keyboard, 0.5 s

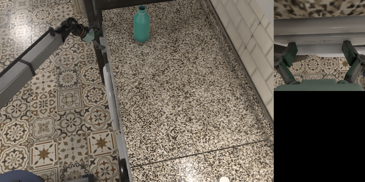R -202 1109 993, 69 71 14, 20 0 -98, 96. Base. Camera 1902, 0 86 51, 100 0 0

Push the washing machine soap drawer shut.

> d3
